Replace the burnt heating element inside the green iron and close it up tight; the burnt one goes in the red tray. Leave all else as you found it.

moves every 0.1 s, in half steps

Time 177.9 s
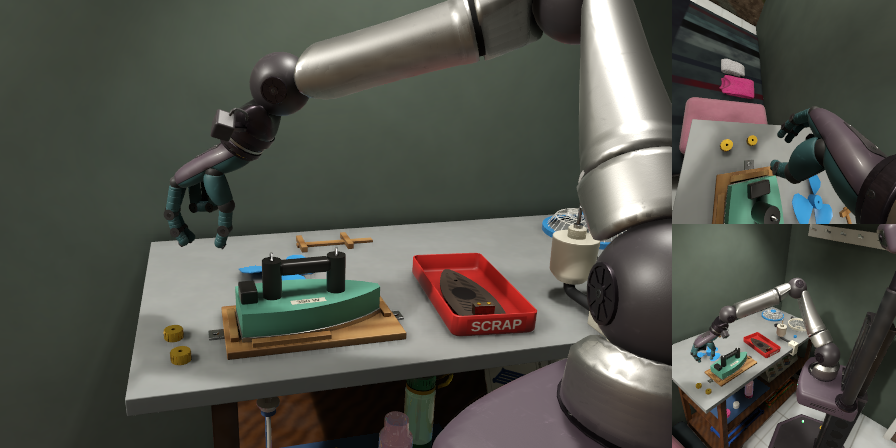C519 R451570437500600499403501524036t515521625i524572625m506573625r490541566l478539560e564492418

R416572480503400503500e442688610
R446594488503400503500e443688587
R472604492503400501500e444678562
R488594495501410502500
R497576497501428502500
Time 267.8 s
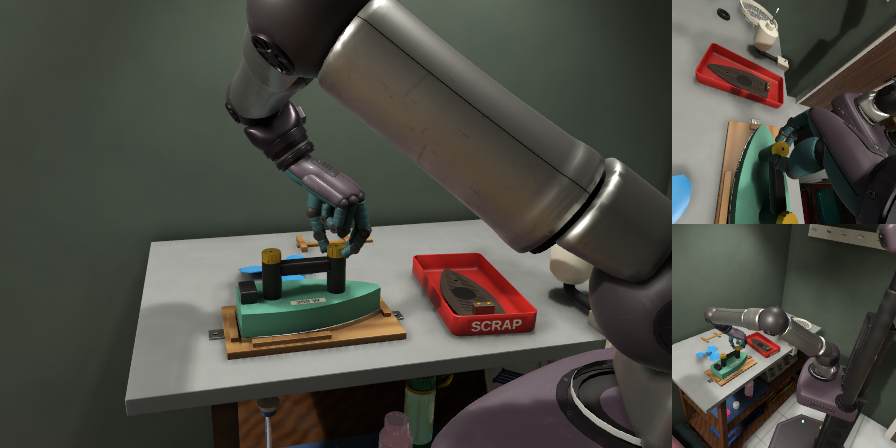C519 R500576448500600501594500466017t517530624i524561625m505563625r490543555l478542551e494499372

R501498496498568501500t500498500i500502500m500501500
R501498497498534501500t500496500i499504500m500503500
Rt500494500i499506500m500505500r500499501l500500501
Rt499495500i499506500m500505500r500498504l501498503
Rt499498500i500504500l501497504
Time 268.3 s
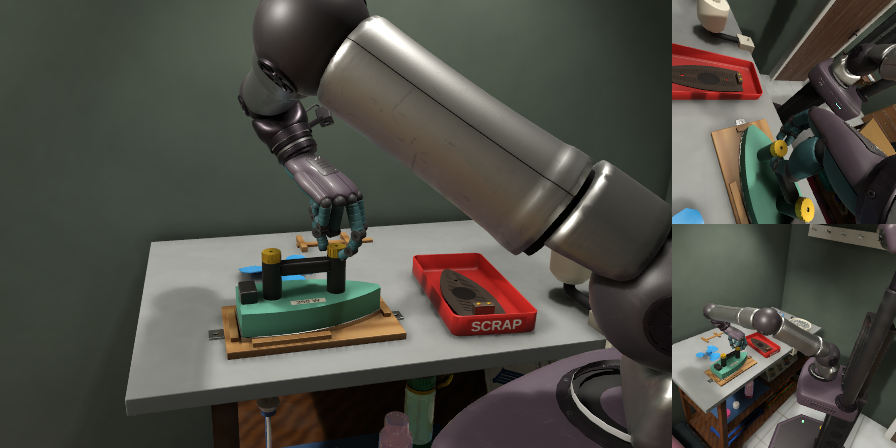C519 R499576447501600500580499440029t517524625i523568626m506568626r490542557l478541552e494503378

Rt499500500r500498506l500499503
R504500499i501500500m501500500r500500504l500500502
Rr500500503l500500502
R504500499501496502500r500500502
R504498501501484502500t499500500r500500502l501500502
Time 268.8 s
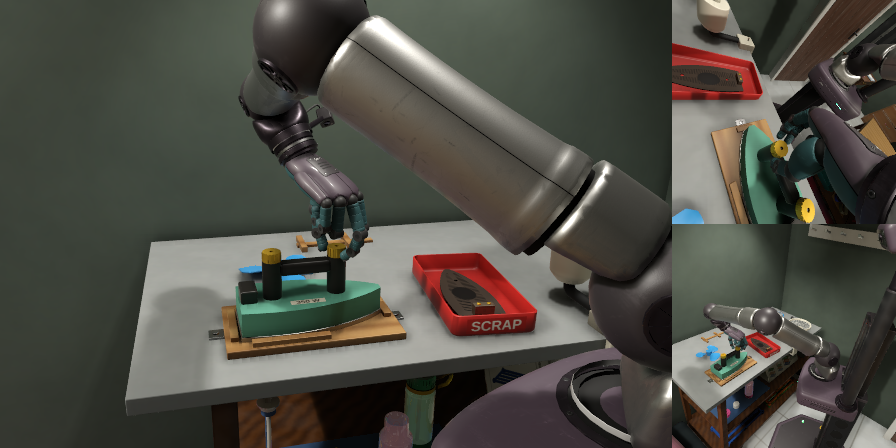C519 R499576447500600500580500440030t516524625i524570626m506569626r490541563l478539557e494502378

R504498501501460502500r500500502
R504498501501422502500r500500502l501500502
R504498501502388499500l500500502
R504498499502366499500
R502496499502356499500
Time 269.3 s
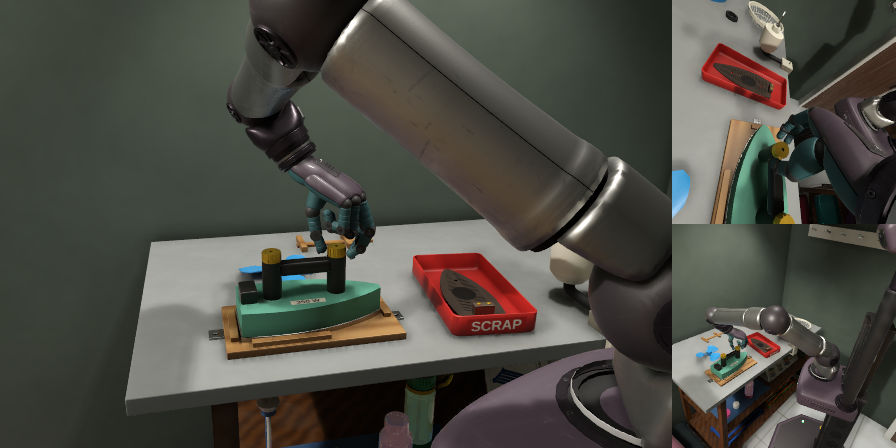C519 R500576448499600500600501490030t515524625i524570626m507569626r490541566l479539559e495495367

R502496499501354497500
R502498499501352497500
R501500497501352497500
R501500497502352499500
R501500496500352500500
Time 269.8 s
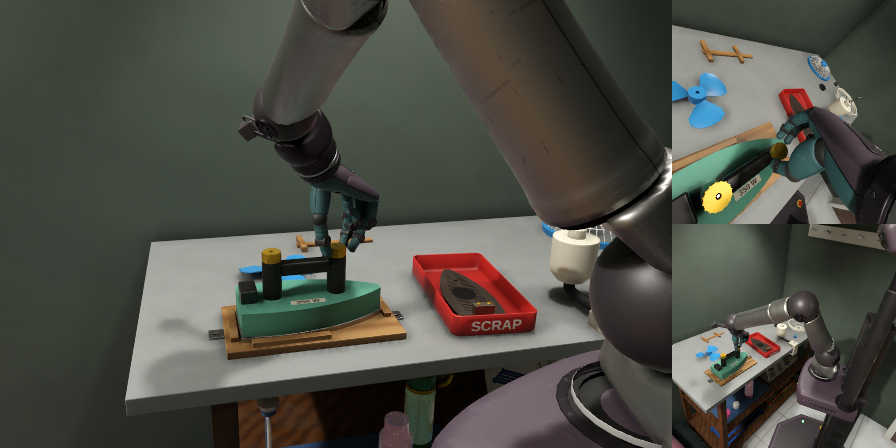C519 R500576448500600500560500580030t515524625i524570626m507569626r490541566l478539559e511478353

R501500496501360502500
R501498497503386501500
R501496497503412501500
R501496497503432501500
R502496499503442501500e574480542
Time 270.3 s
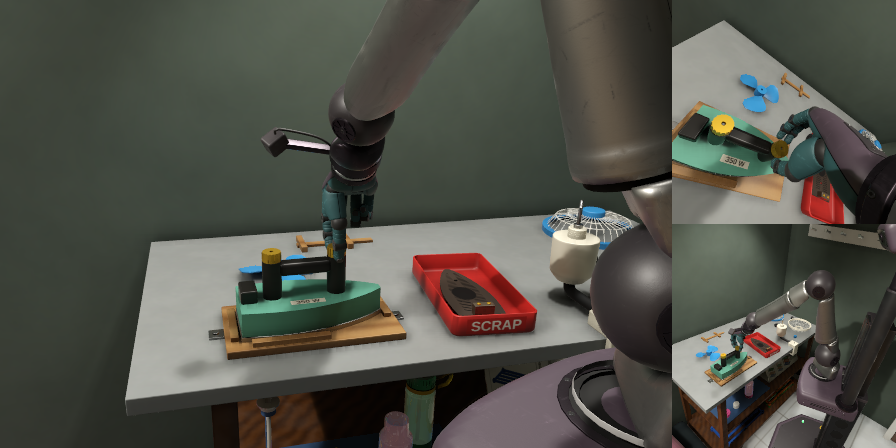C519 R500576447500600499491501600030t515524625i524570626m507569626r490541566l478539559e534467360

R503496501501446502500
R504496501501448502500e573488544
R504496501501450502500
R504496499503452501500
R502496499502454499500
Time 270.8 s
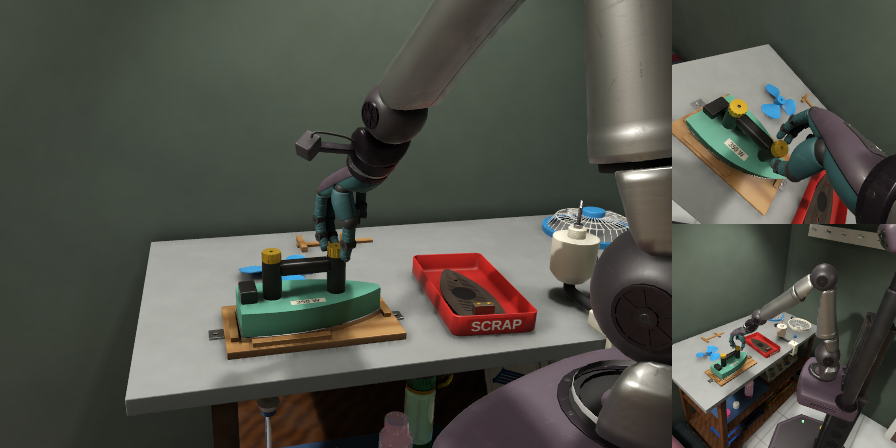C519 R500576447500600500452500588030t515524625i524570626m507569626r490541566l478539559e548464369

R502496499502454499500e564502545
R502498499500456500500
R502498499501448502500e560510546
R502498499501434502500
R502496499501420502500e568524565
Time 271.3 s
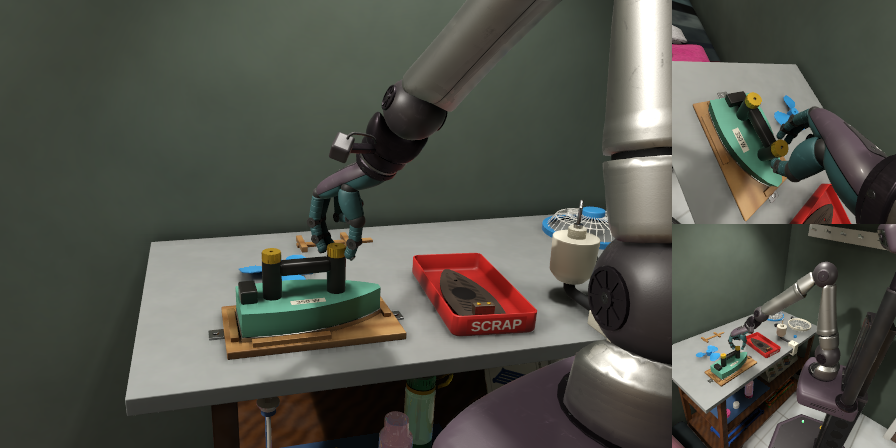C519 R500576447501600500425501566030t515524625i524570626m507569626r490541566l478539559e561465378

R501494502501406502500
R500496500501388502500
R500498500501372502500
R504498501501360502500
R504498501501354502500
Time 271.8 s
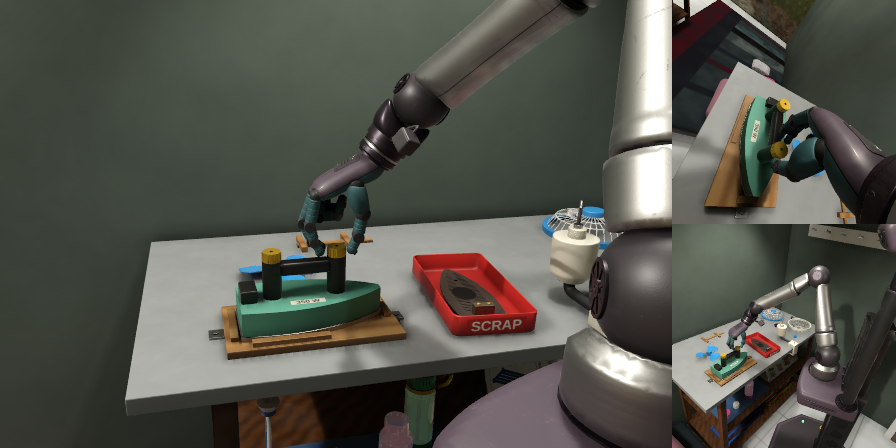C519 R499576447500600500400500493030t515524625i524570626m507569626r490541566l478539559e573474396

R506500500500354500500
R504502499500354500500
R504502499499354498500
R504502499501352497500
R502502499501352497500
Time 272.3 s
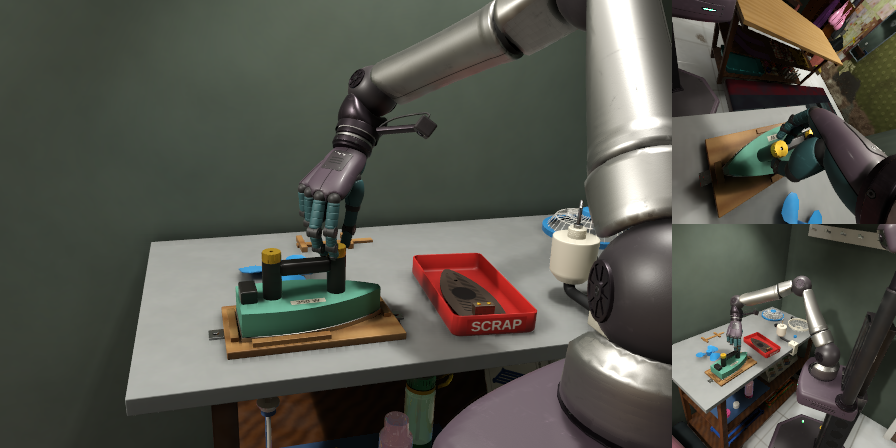C519 R500576447498600501455500411030t515524625i524570626m507569626r490541566l478539559e568491416

R501502497501362497500t500506500i500494500m500494500
R499500498501394496500
R499500498501430496500t500506500i499494500m500494500
Rt500505500i499494500m500499500
Rt500500499i500494500m500500499
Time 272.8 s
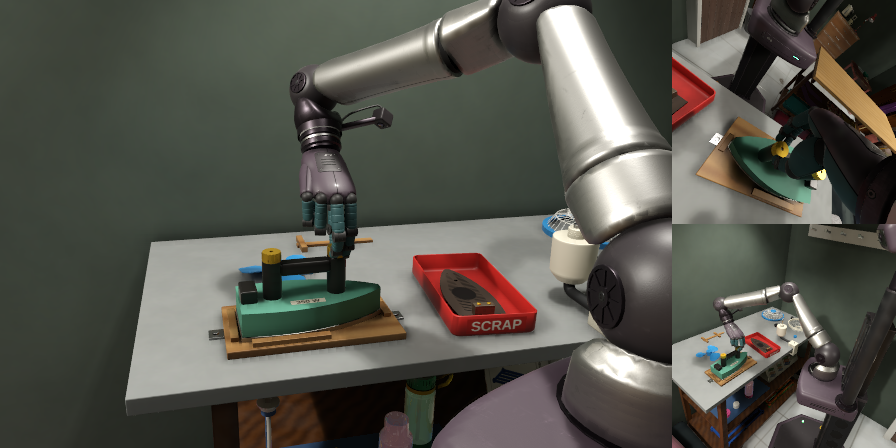C519 R500576447499600500522500403020t515529625i524563626m507564626r490541566l478539559e556498422

Rt500503499i500498499m500496498
R502500499500498500500t500508498i499497498m500494498r500500499l501500499
Rt500512497i499496498m499493498r500500497l501500497
hold
Rr500500497l501500497
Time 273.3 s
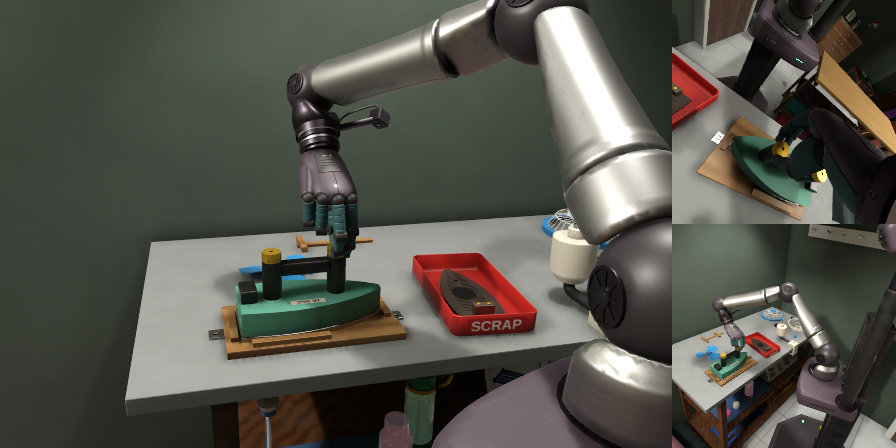C519 R500576448500600500525500403018t515530624i524562625m506564626r490541563l479539557e556498422

R499498498500510500500i499495499r500500497l500500498
R499498496500526500500m500493498l500500498
R499498496500558500500r500500497l500500498
R499498496500592500500t501511497i499495498l500501498
R499498498500618500500t500512497r500501497l500501498
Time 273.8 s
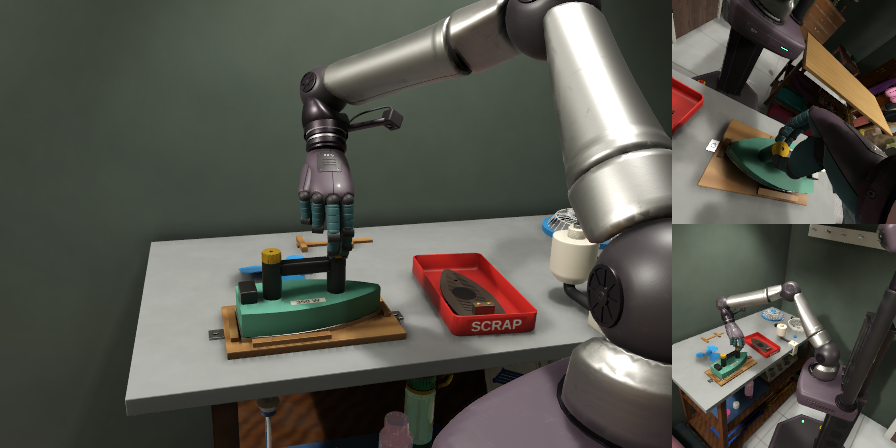C519 R500576447500600500506500400017t515530624i524562626m506563626r490540560l479540554e560496421

R499498498500630500500i499495498l500501498e565442453
R500498500500636500500r500501498l500501498
R500498500500636500500t500513496m500493497
R500498500501638502500r499501499l500501499
R500498500501638502500t500514496i499494498
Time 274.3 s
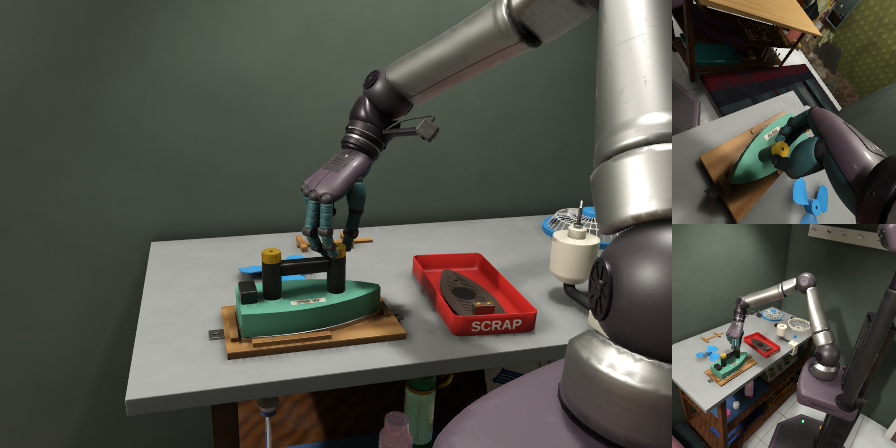C519 R500576447501600500419501442017t516530624i524561625m506563625r490542557l478541551e572483408

R501498502501638502500r499501499
R501498502501636502500r500501499
R503498501503632501500
R503500501502628499500
R503500501502614499500
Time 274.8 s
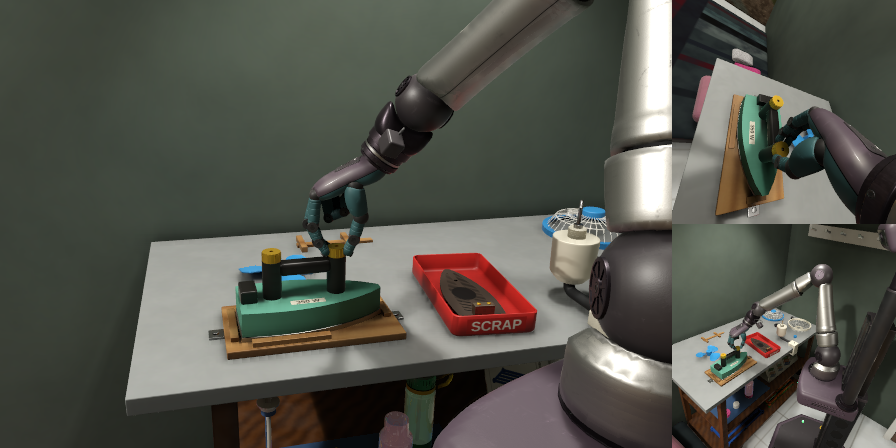C519 R499576447501600499405501532017t515530624i524561625m506563625r490543556l478542551e569469388

R503498501502590499500
R504498501503568501500
R504498501503554501500
R504498501501550502500e446492456
R503498501500548500500
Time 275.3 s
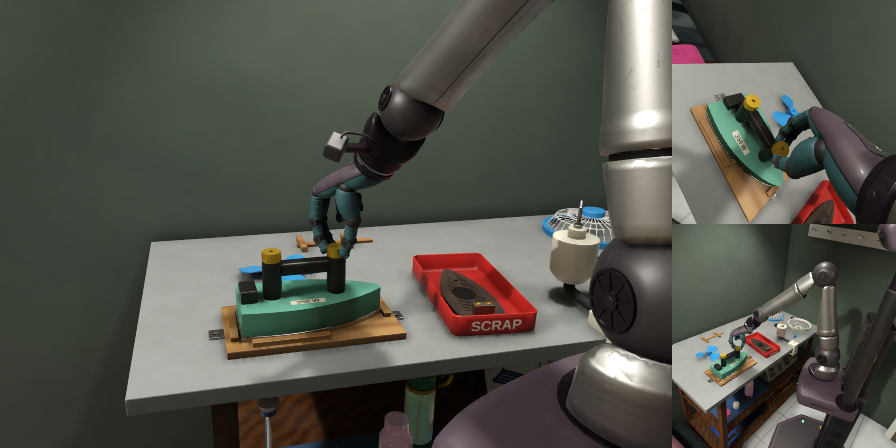C519 R499576447500600500434500575017t515530624i524561625m506564625r490543556l478542551e556464375

R503500501500548500500e438498455
R504498501500548500500
R504498501500548500500e433504454
R504498501500548500500
R504498501502546499500e434510458
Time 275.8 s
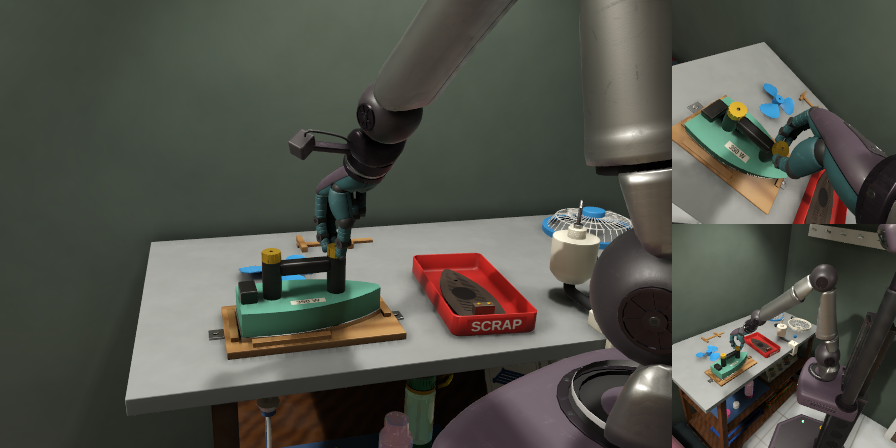C519 R499576447500600499462501592017t515530624i524561625m506564625r490543556l478542551e543465365

R504498501502548499500
R504500501502562499500e428518457
R504498501500580500500
R504498501500598500500
R506498500502616499500
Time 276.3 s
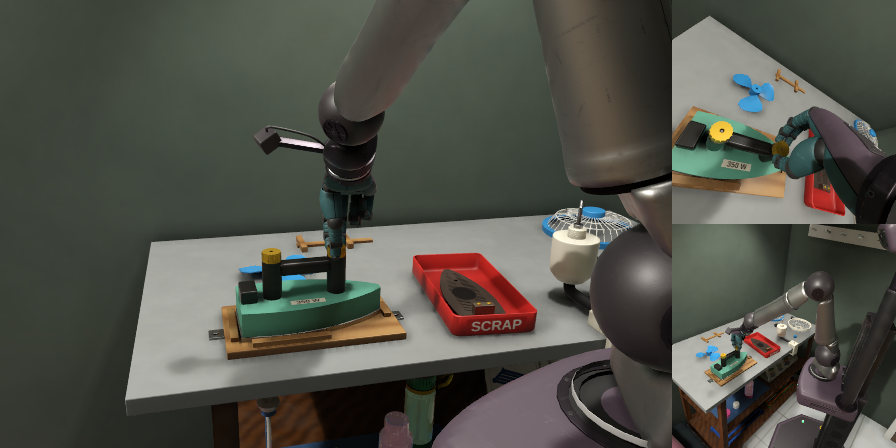C519 R499576447500600499507501600017t515530624i524561625m506564625r490543556l478542551e528469357

R506498500502628499500
R504498499502634499500
R504500499500638500500
R504500499500638500500
R503500497498638501500
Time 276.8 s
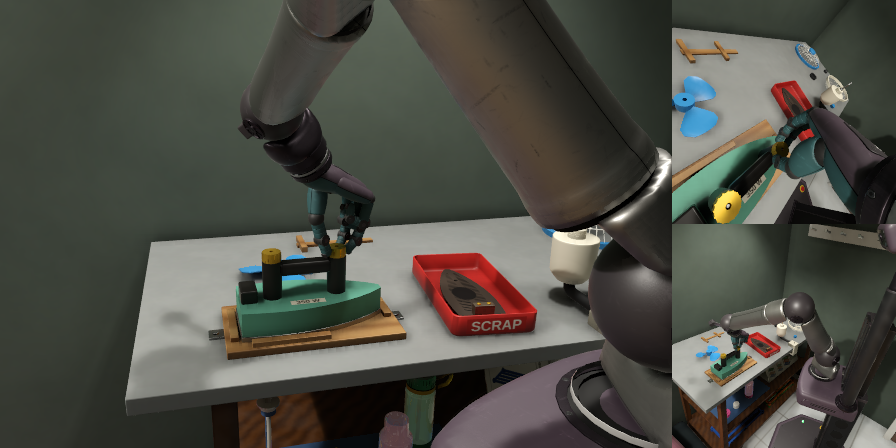C519 R499576448500600501584500554017t515530624i524561625m507563625r490543556l478542551e505483356

R503500497498638501500
R503500497498634501500
R503500497496620501500
R503500497496602501500
R501500497497580503500t505514496i499496499m499491497
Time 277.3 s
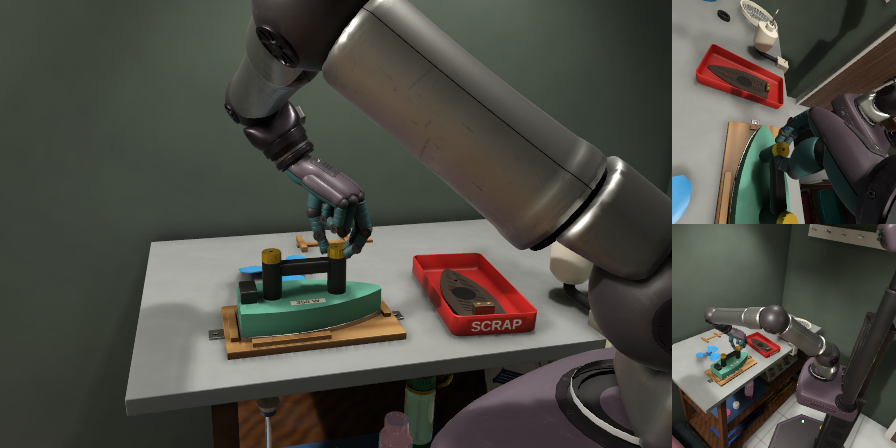C519 R500576448501600501597500475017t512530624i524560625m507565626r490543556l478542551e495498372

R501500497499562503500
R501500497499544503500
R501500497498532501500t508513497i498495499
hold
hold
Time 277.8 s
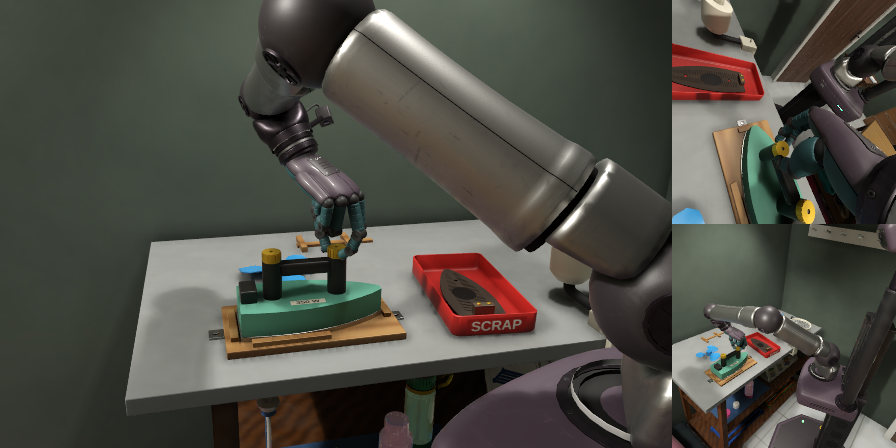C519 R500576447501600500580499440016t512531624i524561625m506564626r490543556l478542551e495501379

R502500499501504502500
Rt509513496i498494498
hold
Rt508512497m500492497
R502500499501498502500t503505499i499498499m500496499
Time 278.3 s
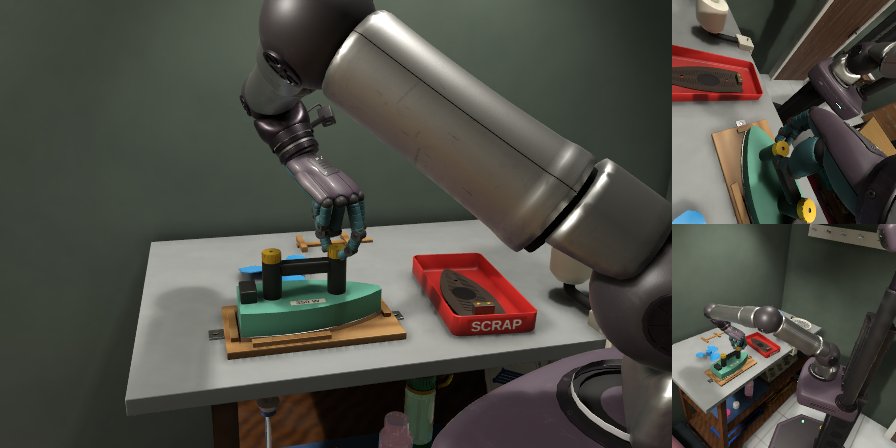C519 R500576447501600500579500439017t513531624i524561625m506564626r490543556l478542551e495501379

R501500497501494502500t499500500i500501500m500501500
R501500497501492502500t499498500i500503500m500503500
R502500499498490501500t500496500i500505500m500504500
R502488499t501491500i500510500m500508499r500499502l500499501
R503472501t502493500i499509500m500505499r500498506l501498505
